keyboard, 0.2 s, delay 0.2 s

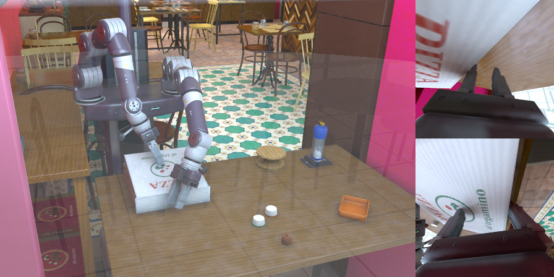R -187 716 1466, 39 92 -6, -32 20 92, 94. L -101 764 1223, -36 85 -38, 68 -3 -73, 35. Base. Camera 1610, 0 40 92, 100 -1 0

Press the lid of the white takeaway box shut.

-
